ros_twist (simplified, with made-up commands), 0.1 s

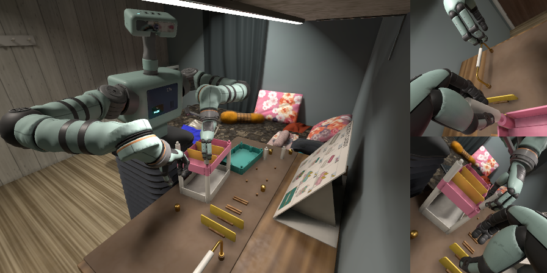R 449 -307 1034, 0 9 -100, -3 100 9, 30, tips 13 18 104, 18 61 105, 4 61 105. L 438 -147 1020, 0 0 -100, -60 80 0, 11, tips 13 -28 105, 18 -51 105, 3 -51 105. Base. Camera 776 -617 1374, -53 73 -44, 82 58 -2

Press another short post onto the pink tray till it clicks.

right_twist: {linear: {x: 0.000, y: 0.000, z: 0.000}, angular: {x: 0.00, y: 0.00, z: 0.00}}
right_gripper: {position: 0.031}
right_thumb: {thumb_x: 0.000, thumb_y: 0.000, thumb_z: 0.000}
right_index: {index_x: 0.000, index_y: 0.000, index_z: 0.000}
right_middle: {middle_x: 0.000, middle_y: 0.000, middle_z: 0.000}
left_twist: {linear: {x: 0.000, y: 0.000, z: 0.000}, angular: {x: 0.00, y: 0.00, z: 0.00}}
left_gripper: {position: 0.000}
left_thumb: {thumb_x: 0.000, thumb_y: 0.000, thumb_z: 0.000}
left_index: {index_x: 0.000, index_y: 0.000, index_z: 0.000}
left_middle: {middle_x: 0.000, middle_y: 0.000, middle_z: 0.000}
cmd_vel: {linear: {x: 0.000, y: 0.000}, angular: {z: 0.00}}
